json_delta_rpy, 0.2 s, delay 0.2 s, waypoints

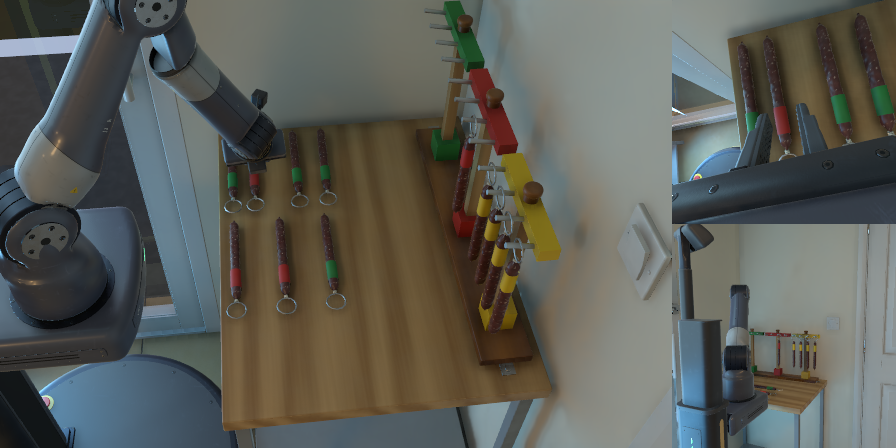R 383 306 84, 1 59 -81, 100 6 6, 29. Base. Camera 412 -746 1078, 8 65 -75, 99 -11 1

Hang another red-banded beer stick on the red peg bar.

{"arm": {"position": {"x": -8.4, "y": 7.0, "z": -20.5}, "rotation": {"roll": 3.3, "pitch": 3.7, "yaw": -2.4}}, "base": {"forward": -0.3, "left": 0.3, "turn_left": 0.0}}
